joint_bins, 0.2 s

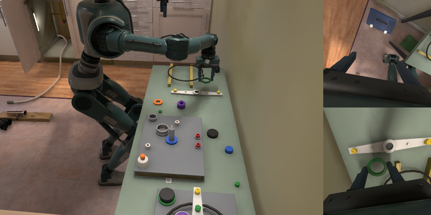R joints 94 37 -105 88 -87 77 -32, 515 -185 73, 1 0 -100, -99 14 -1, 53. L joints -17 114 25 106 113 -89 25, 387 402 249, 0 0 -100, 0 -100 0, 110. Torso joints 277. Base. Camera 109 -1303 741, 12 80 -59, 99 -15 0

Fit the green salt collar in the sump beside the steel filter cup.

134 159 126 165 123 131 134 106 128 128 128 128 128 128 128 255 129 128 128 128
